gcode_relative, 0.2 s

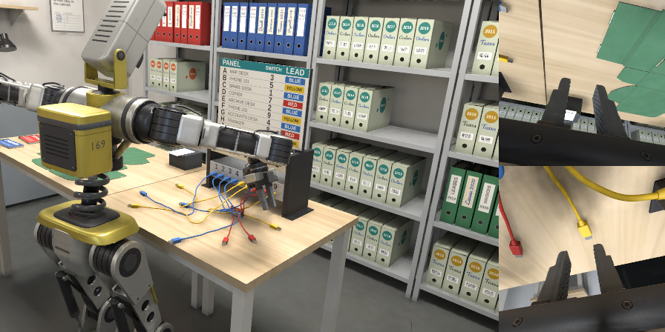R 432 -343 81, -10 -43 -90, 97 -22 0, 29. L 379 379 185, 49 -9 -87, 18 98 0, 29. Base. Camera -805 -940 647, 84 46 -30, 50 -86 7

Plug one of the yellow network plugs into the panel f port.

T1 G91 G1 X-0.3 Y-2.2 Z-17.0
